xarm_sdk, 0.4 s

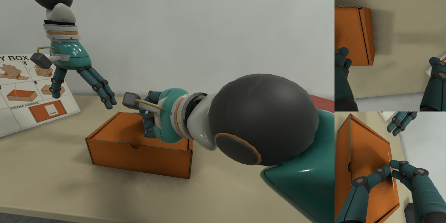R 484 47 142, 79 51 -35, 50 -20 84, 0, tips 0 -6 145, 12 6 146, -12 8 146. L 555 235 153, 13 6 -99, 18 98 8, 126, tips 0 85 139, 12 -84 141, -12 -84 140. Base. Head 0 24. Camera 200 0 275, 91 0 -41, 0 -100 0
right.set_servo_cartesian([484.1, 46.7, 141.5, 112.7, -24.3, 112.9])
right.set_gripper_position(0)
right.move_thumb(0.0, -5.6, 144.6)
right.move_index(11.5, 6.1, 146.1)
right.move_middle(-11.5, 8.5, 146.0)
left.set_servo_cartesian([555.2, 234.7, 153.0, 175.2, 6.9, 169.0])
left.set_gripper_position(850)
left.move_thumb(0.0, 85.4, 139.2)
left.move_index(11.5, -84.5, 140.6)
left.move_middle(-11.5, -83.9, 140.2)
base.move(0.0, 0.0, 0.0)
head.move(0.1, 24.0)

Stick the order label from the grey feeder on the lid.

right.set_servo_cartesian([478.0, 47.7, 124.5, 117.1, -26.7, 111.0])
right.set_gripper_position(2)
right.move_thumb(0.0, 2.4, 140.6)
right.move_index(11.5, -2.8, 142.1)
right.move_middle(-11.5, 2.2, 143.2)
left.set_servo_cartesian([561.5, 170.1, 139.4, 175.4, 10.5, 169.1])
left.move_thumb(0.0, 84.9, 139.8)
left.move_index(11.5, -84.7, 140.5)
left.move_middle(-11.5, -83.4, 140.4)
base.move(0.1, 0.2, 0.0)
